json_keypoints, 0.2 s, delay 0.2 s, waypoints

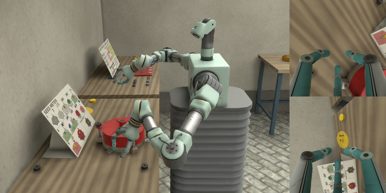R 557 -354 235, 79 -21 -58, -35 61 -71, 38, tips 0 -27 147, 23 14 146, -23 13 146. L 454 289 94, 46 8 -88, 88 -19 44, 48, tips 0 32 146, 28 -16 147, -27 -16 146. Base. Camera 255 1487 844, 6 -93 -37, -100 -5 -3
{"right": {"points": [461.9, -328.2, 304.1, 566.8, -371.5, 255.5, 546.6, -336.2, 214.6], "thumb": [0.0, -27.2, 146.8], "index": [23.0, 13.8, 146.3], "middle": [-22.9, 13.4, 146.5]}, "left": {"points": [399.5, 279.3, 200.2, 484.2, 282.9, 108.8, 424.7, 295.5, 79.2], "thumb": [0.0, 31.7, 146.4], "index": [27.9, -15.8, 146.8], "middle": [-27.4, -15.9, 146.3]}, "base": [0.0, 0.0, 0.000]}

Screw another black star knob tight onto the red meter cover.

{"right": {"points": [462.7, -328.7, 304.9, 567.0, -372.2, 255.2, 546.8, -336.4, 215.0], "thumb": [0.0, -26.8, 146.0], "index": [23.0, 14.0, 146.2], "middle": [-22.9, 13.3, 146.3]}, "left": {"points": [359.6, 300.9, 193.1, 407.1, 303.5, 77.9, 340.0, 306.5, 70.1], "thumb": [0.0, 30.3, 145.8], "index": [28.0, -15.9, 146.9], "middle": [-27.4, -15.4, 146.3]}, "base": [0.5, 0.7, -0.001]}
